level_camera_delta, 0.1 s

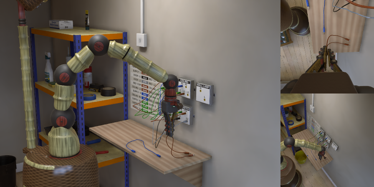R 160 688 1911, 1 100 0, 82 -1 57, 2. Base. Camera 854, 0 24 97, 100 0 0

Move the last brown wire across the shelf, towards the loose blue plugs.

R475542481500500500498 B500500500
